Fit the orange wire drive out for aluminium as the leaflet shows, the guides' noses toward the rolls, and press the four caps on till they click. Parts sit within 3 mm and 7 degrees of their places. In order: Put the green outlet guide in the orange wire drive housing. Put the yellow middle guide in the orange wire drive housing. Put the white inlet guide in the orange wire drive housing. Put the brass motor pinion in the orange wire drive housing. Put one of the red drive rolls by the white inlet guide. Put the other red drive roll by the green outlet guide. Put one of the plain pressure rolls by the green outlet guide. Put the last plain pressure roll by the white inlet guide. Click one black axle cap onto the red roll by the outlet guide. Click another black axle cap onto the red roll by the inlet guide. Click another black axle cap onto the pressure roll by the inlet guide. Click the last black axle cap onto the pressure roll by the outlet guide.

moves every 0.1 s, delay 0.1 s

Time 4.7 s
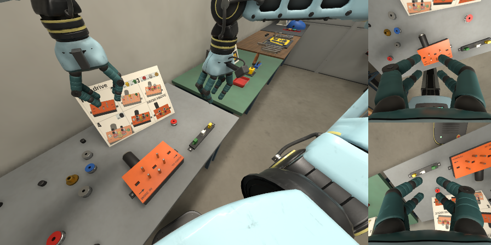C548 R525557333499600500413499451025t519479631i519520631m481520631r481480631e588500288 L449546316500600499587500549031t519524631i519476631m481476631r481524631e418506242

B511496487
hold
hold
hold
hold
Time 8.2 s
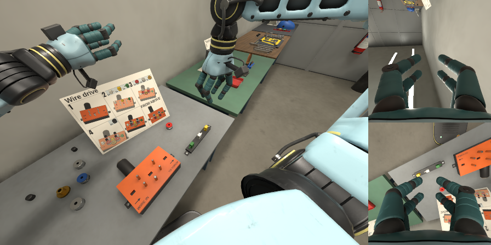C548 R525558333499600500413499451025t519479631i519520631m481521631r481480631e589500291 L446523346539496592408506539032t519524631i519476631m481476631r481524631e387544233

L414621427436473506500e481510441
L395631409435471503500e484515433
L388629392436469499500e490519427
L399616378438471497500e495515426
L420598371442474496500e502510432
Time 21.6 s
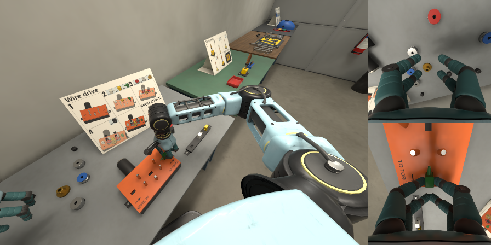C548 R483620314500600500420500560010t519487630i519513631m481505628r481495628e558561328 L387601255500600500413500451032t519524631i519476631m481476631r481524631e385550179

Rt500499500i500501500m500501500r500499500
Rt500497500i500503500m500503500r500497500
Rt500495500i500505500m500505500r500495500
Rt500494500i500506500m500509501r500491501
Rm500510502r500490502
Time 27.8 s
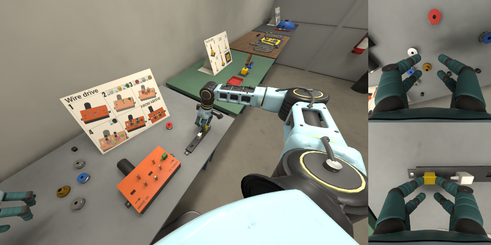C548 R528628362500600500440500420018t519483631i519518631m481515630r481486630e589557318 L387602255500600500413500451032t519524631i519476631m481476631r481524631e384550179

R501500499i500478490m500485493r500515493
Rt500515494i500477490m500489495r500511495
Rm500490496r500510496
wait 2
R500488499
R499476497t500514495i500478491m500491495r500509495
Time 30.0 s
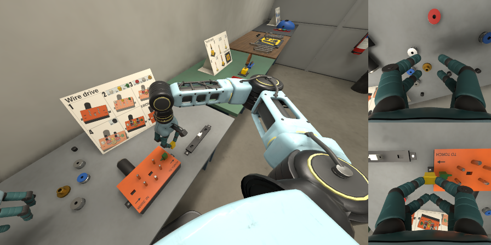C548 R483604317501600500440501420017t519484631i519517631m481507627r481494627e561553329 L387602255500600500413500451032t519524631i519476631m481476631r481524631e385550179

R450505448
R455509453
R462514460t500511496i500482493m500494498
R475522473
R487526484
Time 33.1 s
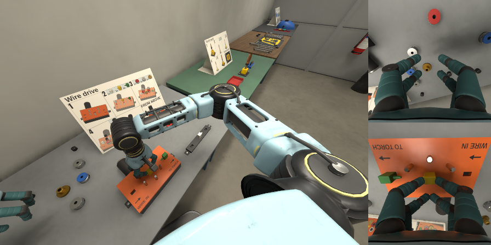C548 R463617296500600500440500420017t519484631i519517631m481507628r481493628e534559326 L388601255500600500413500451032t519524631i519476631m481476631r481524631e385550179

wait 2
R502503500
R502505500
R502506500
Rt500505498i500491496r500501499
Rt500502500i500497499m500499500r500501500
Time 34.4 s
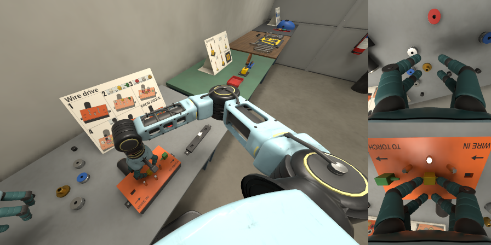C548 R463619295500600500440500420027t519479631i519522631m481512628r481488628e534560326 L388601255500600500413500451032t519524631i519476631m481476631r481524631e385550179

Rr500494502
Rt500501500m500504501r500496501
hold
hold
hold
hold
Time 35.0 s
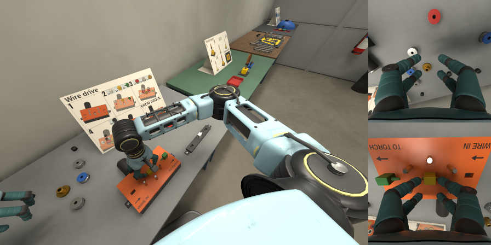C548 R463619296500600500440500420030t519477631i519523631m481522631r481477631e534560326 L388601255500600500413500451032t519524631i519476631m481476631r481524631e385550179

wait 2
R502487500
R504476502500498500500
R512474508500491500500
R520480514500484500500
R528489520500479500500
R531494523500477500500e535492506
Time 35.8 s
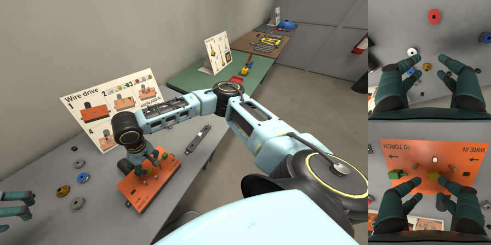C548 R466612298500600501446500416030t519477631i519523631m481522631r481477631e537557327 L388601255500600500413500451032t519524631i519476631m481476631r481524631e385550179

R532496524500476500500t500505499i500493499m500494499r500507499
R532497523500475499500t500502500i500498500m500499500r500502500
R532497523500475499500t500505499i500492498m500492498r500508498
R533498524500475499500t500499501i500501501m500501501r500499501
R533499524500475500500
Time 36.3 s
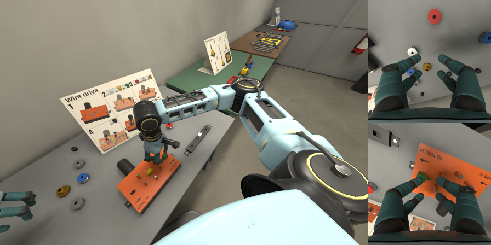C548 R477611307499600500476500403023t519480631i519519630m481520630r481481630e551555329 L387602255500600500413500451032t519524631i519476631m481476631r481524631e385550179

R533499524500475500500
R533500524500475500500i500502500
R533501524500475499500m500501500r500499500
R532502523500475499500
R532503523500475499500
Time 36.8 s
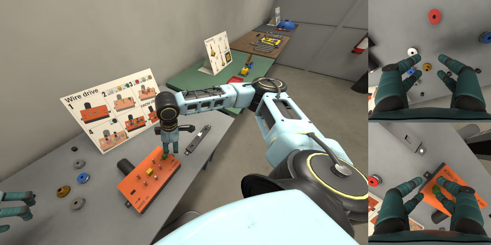C548 R490611317499600500510500400026t519479632i519521631m481521631r481480631e566554328 L387602255500600500413500451032t519524631i519476631m481476631r481524631e385550178

R532503523501476500500
R532504524501476500500e531496489
R532504524501475500500e528494489
R532505524500475500500
R532506523500475500500
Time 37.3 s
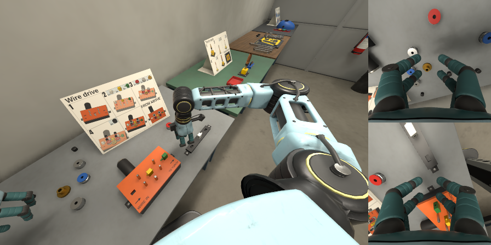C548 R502612326500600500542500409026t519479632i519521631m481521631r481479631e579553324 L387602255500600500413500451032t519524631i519476631m481476631r481524631e385550178

R532506523500475500500
R532506523500475499500
R531507523501476499500
R527512519501479499500
R521517515501484500500
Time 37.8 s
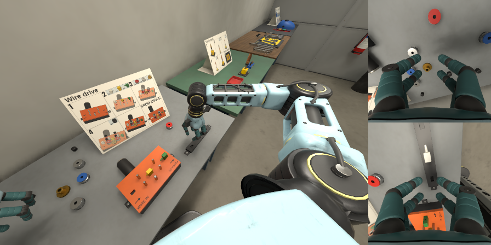C548 R514614336500600500570500429026t519479632i519521631m481521631r481479631e588552319 L387601255500600500413500451032t519524631i519476631m481476631r481524631e385550179

R513518508500490500500
R507515504
R503510501
hold
hold
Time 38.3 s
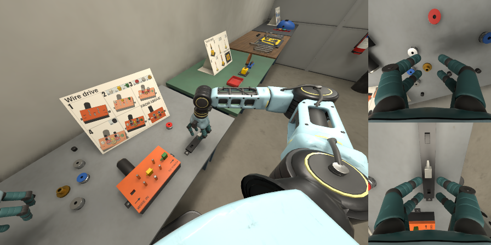C548 R519620340500600500580500440026t519479632i519521631m481521631r481479631e591553317 L387601255500600500413500451032t519524631i519476631m481476631r481524631e384550179

hold
hold
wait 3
R500509502
R500518504
R501522503
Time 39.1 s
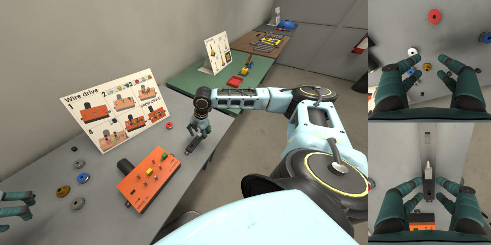C548 R519622341500600500580500440026t519479632i519521631m481521631r481479631e591554317 L387601255500600500413500451032t519524631i519476631m481476631r481524631e384550179

R501520502t500506500i500495500m500495500r500505500
R501514500i500490500
R501509499t500506499i500493500m500495500r500505500
Rt500506499m500495500r500505500
Rt500501500i500501500m500495500r500505500
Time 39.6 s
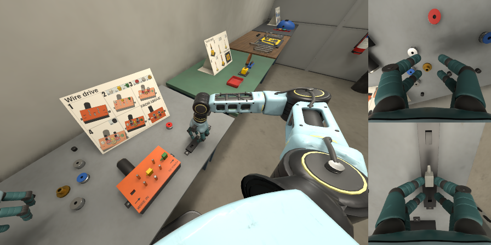C548 R519629341500600500580500440014t519484631i519514631m481516631r481484631e590556318 L387601255500600500413500451032t519524631i519476631m481476631r481524631e385550179

Rt500503499i500495498m500496498r500504498
Rt500508496i500485493m500488494r500513494
Rt500515493i500476488m500480489r500520489
Rt500516492i500474487m500480489r500520489
Rm500485492r500515492
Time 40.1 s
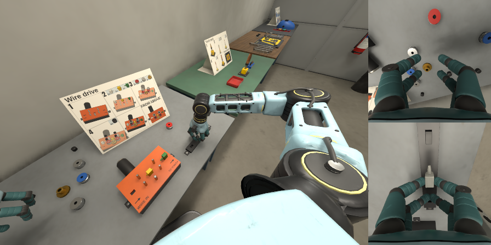C548 R519629341500600500580500440010t519487630i519513630m481506627r481495627e590556317 L387601255500600500413500451032t519524631i519476631m481476631r481524631e384550179

Rt500515493
hold
hold
R500488499
R499475498
R492461491
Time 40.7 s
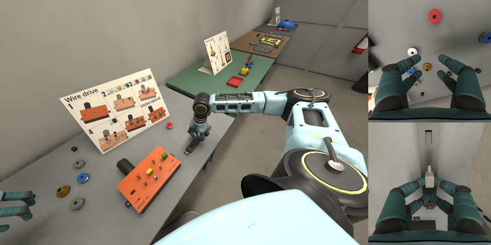C548 R519628341500600500580500440010t519487630i519513630m481506627r481495627e590556317 L387601255500600500413500451032t519524631i519476631m481476631r481524631e384550178

R484454482500499500500
R471458469e484490511
R460466459e473491517
R453474451e462493521
R450479448e455496522
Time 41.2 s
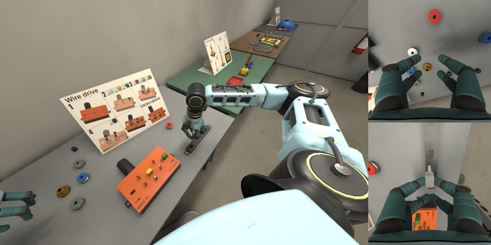C548 R509613332500600500580500440010t519487630i519513630m481506627r481495627e587553320 L387602255500600500413500451032t519524631i519476631m481476631r481524631e384550179

R449482446e447497521
R449484445e441498519
R448487444e436498516
R448489445e433497512
R447492445
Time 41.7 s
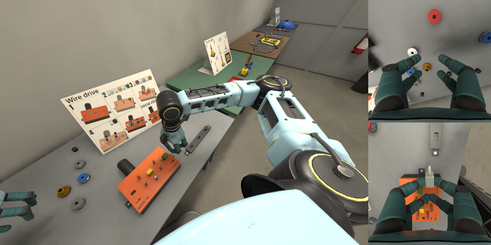C548 R489607311501600500580500440010t519487630i519513630m481506627r481495627e566552328 L387603255500600500413500451032t519524631i519476631m481476631r481524631e385550179

R447495445
R447498444
R448500444500501501500
R448502444
R449504446
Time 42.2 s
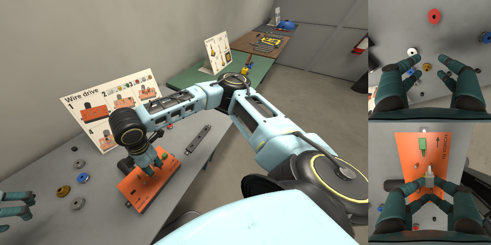C548 R469604289501600501580499440010t519487630i519513630m481506627r481495627e538551328 L387602255500600500413500451032t519524631i519476631m481476631r481524631e385550179

R453508450e439503473
R460514457e452505475
R473521470
R485527483
R494525493
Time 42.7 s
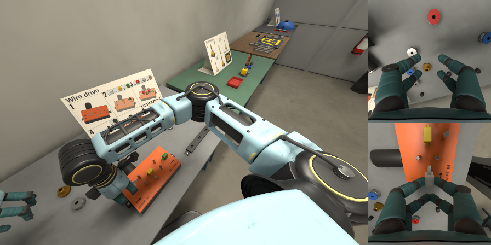C548 R453610272501600501580499440010t519487630i519513630m481506627r481495627e515553318 L388602255500600500413500451032t519524631i519476631m481476631r481524631e385550179

R499520498
R500512499
hold
hold
hold
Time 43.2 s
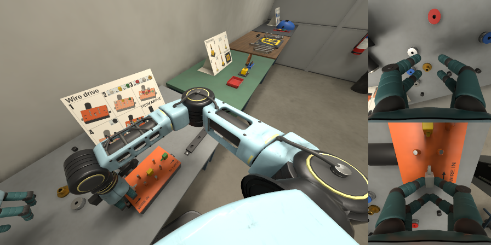C548 R451616271500600500580500440010t519487630i519513630m481506627r481495627e513556317 L388602255500600500413500451032t519524631i519476631m481476631r481524631e385550179

hold
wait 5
R501500501499501499500
R500501501498501498500
R500503501
R501505501499501499500
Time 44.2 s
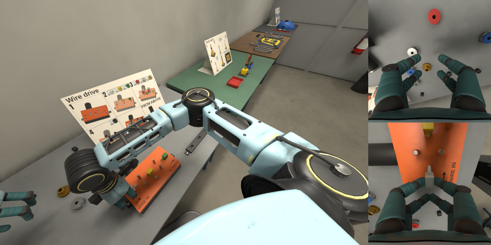C548 R451617271501600499579499439010t519487630i519513630m481506627r481495627e513557317 L388602255500600500413500451032t519524631i519476631m481476631r481524631e385550179

R502506500
R502507500
hold
hold
hold
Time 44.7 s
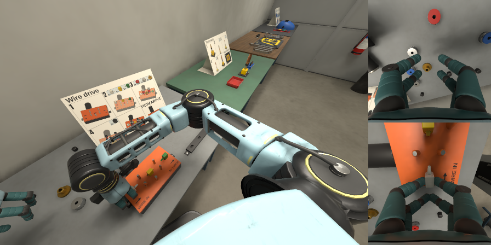C548 R451619272502600498579497438010t519487630i519513630m481506627r481495627e513558316 L388602255500600500413500451032t519524631i519476631m481476631r481524631e385550179

hold
R501503499
R501506500
Rt500514494i500474486
Rt500511496i500480491m500489495r500511495
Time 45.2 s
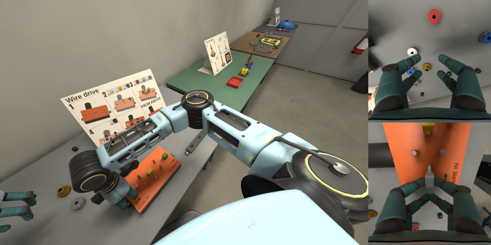C548 R451620272502600498579497438010t519487630i519513630m481506627r481495627e513558316 L388602255500600500413500451032t519524631i519476631m481476631r481524631e385550179

Rt500504499i500493498m500496499r500504499
Rt500499500i500501500m500501500r500499500
Rt500497500i500503500m500503500r500497500
Rt500496500i500504500m500504500r500496500
hold
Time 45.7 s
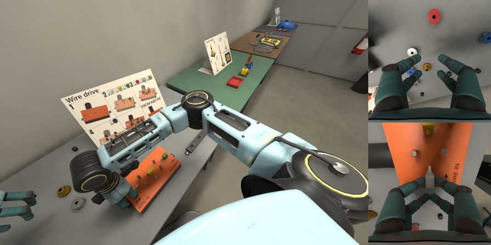C548 R451621272502600498579498438015t519485630i519516631m481508628r481492628e513559316 L388602255500600500413500451032t519524631i519476631m481476631r481524631e385550179

Rt500499500m500502500r500498500
Rt500499500m500504501r500495501
Rt500498500i500501500m500507502r500493502
Ri500502500m500508502r500492502
R501499499t500498501m500507502r500493502
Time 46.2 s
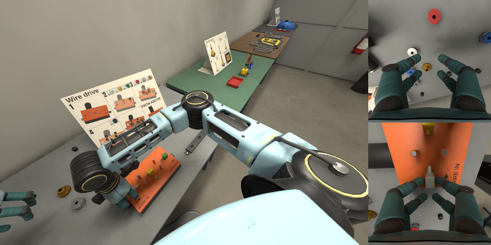C548 R451621272502600498579498438021t519482630i519518631m481514629r481486629e513559316 L388602255500600500413500451032t519524631i519476631m481476631r481524631e385550179

hold
Rr500497501
hold
Rm500501501
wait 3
R503486501500501500500 L497505509502497502500
R506474503500503500500 L493512519505493505500
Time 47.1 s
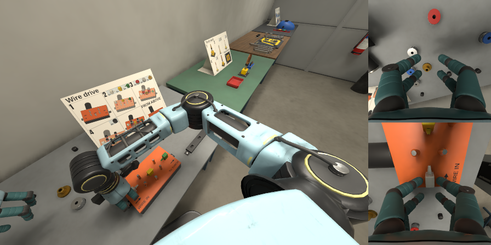C548 R451621271502600498579498438024t519480631i519520631m481520631r481480631e513559316 L388602255500600500413500451032t519524631i519476631m481476631r481524631e385550179

R515468510500509500500 L489518528509489508500
R524472517500516500500 L487520532512485510500
R533478524500522500500 L486522534514483512500
R539483528501525500500t500494500i500506500m500506500r500494500e542490522 L487522534515482513500
R541486529501526500500t500487500i500513500m500513500r500487500 L487523534515482513500e496510516
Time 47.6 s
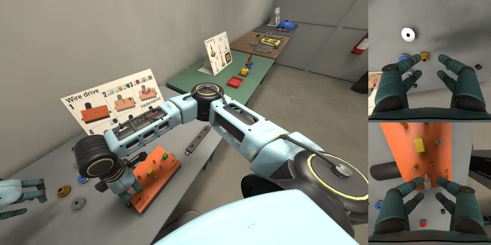C548 R458610277501600498567498426024t519480631i519520631m481520631r481480631e519555321 L382610267488599511422498437032t519524631i519476631m481476631r481524631e384553184

R542488530500527499500i500512500m500512500 L487524533515483513500
R542488530500527499500 L489526529514485512500
R542489530500527499500 L492528523512488510500
R543489530500526499500 L496526514508492507500
R543490530500526499500 L498521507
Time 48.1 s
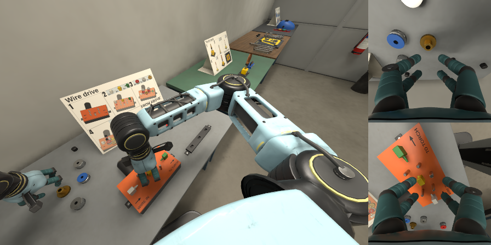C548 R473605289500600498537499407049t519467631i519532631m481532631r481468631e538552328 L376619279469592523438499422032t519524631i519476631m481476631r481524631e382557190

R543491531500526499500 L500513502
R543493531500527499500
R543494531500527499500 L501502499
R543495531501527499500
R543496531501526499500e553494489
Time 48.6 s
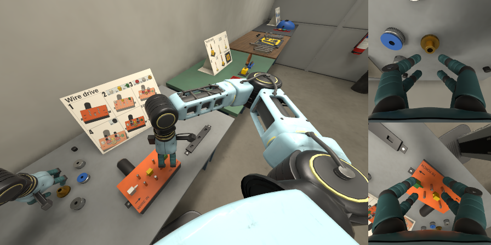C548 R489602301500600498502498400049t519467631i519532631m481532631r481468631e559551329 L376624280466591525439500420032t519524631i519476631m481476631r481524631e382559192

R543496531501526499500
R543497531500526499500
R543498530500527499500
R543499530500527499500
R543499530501526499500
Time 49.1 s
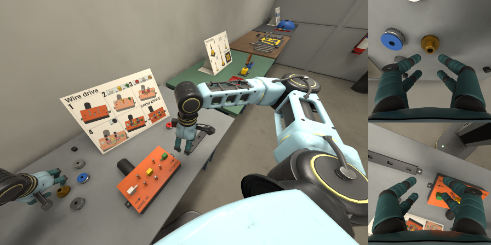C548 R505601314499600499467499406049t519467631i519532631m481532631r481468631e580549323 L376624280466591525439500420032t519524631i519476631m481476631r481524631e382559192

R542500531501526499500
R542500531501526499500
R542501530501526499500
R542501530501526499500
R542501530501526500500
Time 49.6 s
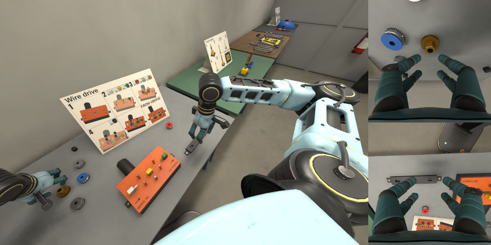C548 R521601327500600499436499423049t519467631i519532631m481532631r481468631e596549313 L376624280466591525439500420032t519524631i519476631m481476631r481524631e382559192

R542501530501526500500
R538502527500524500500
R534502523500520499500
R525501517500514499500
R518500512
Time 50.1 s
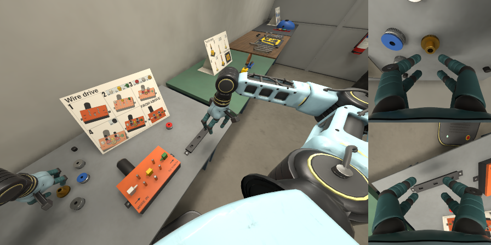C548 R536602338499600499415499448049t519467631i519532631m481532631r481468631e605549304 L376624280466591525439499420032t519524631i519476631m481476631r481524631e381559192

R510500507
hold
hold
hold
hold
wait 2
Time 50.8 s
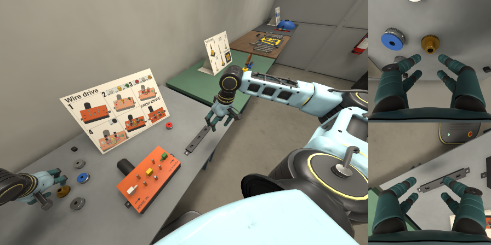C548 R539602340500600500413500452049t519467631i519532631m481532631r481468631e606549302 L376624280466591525439499420032t519524631i519476631m481476631r481524631e382559192

hold
L499506499501499500500
L498513500
L498517500
L498516499t500494500i500505500m500505500r500495500
L500513499
L500509499t500494500i500505500m500505500r500495500
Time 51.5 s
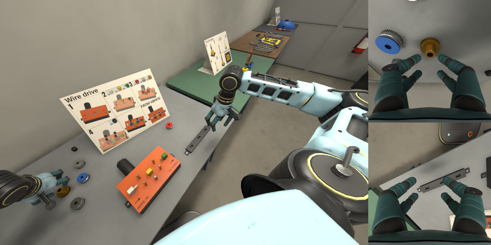C548 R539602340500600500413500452049t519467631i519532631m481532631r481468631e606549302 L375628280466591525440500420030t519523631i519477631m481477631r481524631e382560192

Lt500495500i500505500m500505500r500495500
Lt500499500i500505500m500505500r500495500
Lt500496499i500504499m500503499r500497499
Lt500491496i500512495m500511496r500489496
Lt500485494i500519492m500517492r500483492
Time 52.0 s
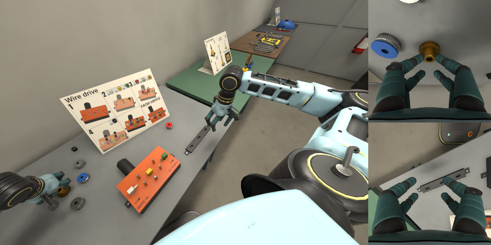C548 R539602341500600500413500452049t519467631i519532631m481532631r481468631e606549303 L375630280466591525440500420020t519518632i519482631m481484631r481516631e382561193

Lt500485494i500521491m500518492r500482492
Lt500484494i500522491m500513494r500487494
Lt500485494
Li500521491m500508496r500492496
Lt500487495i500520492m500507497r500493497
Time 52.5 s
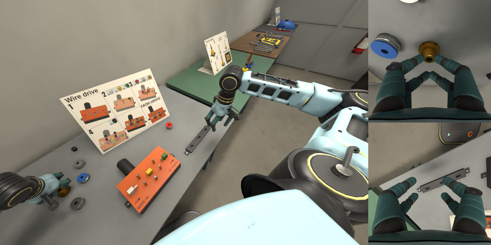C548 R539602340500600500413500452049t519467631i519532631m481532631r481468631e606549302 L375630280466591525440500420016t519515631i519483631m481494627r481506627e382561193

Lt500488496i500519493m500506498r500494498
Li500518493m500505498r500495498
Lt500489496i500517493
Li500516494m500504498r500496498
L501498499t500491497i500514495m500502499r500498499
L501489499i500513495m500501499r500499499
L503477499t500492497
L511463500i500512496m500501500r500499500
L521455501
L538457502t500491497i500514495m500502499r500498499
L551462504
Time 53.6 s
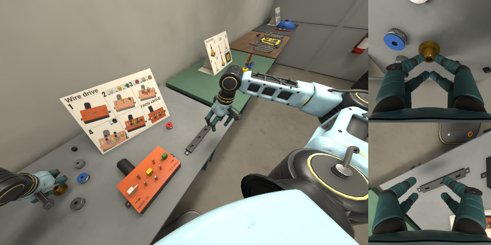C548 R539602340500600500413500452049t519467631i519532631m481532631r481468631e606549302 L378622280466591526440500420017t519515631i519482631m481493628r481507628e382559192

L562469505e497500528
L567475505t500492498i500513496m500501500r500499500e498504536
L570478505
L571481505
L572483505i500512496m500501500r500499500
